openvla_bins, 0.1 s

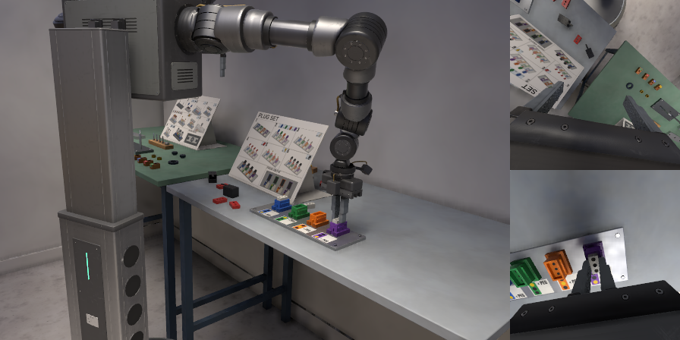R 239 134 1237, -2 97 26, 63 22 -75, 15. L -179 -378 1695, -2 97 26, -89 -14 44, 110. Base. Camera 503, 2 -97 -26

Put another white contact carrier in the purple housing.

128 128 128 128 128 128 66 128 128 128 128 128 128 255 128 128 128
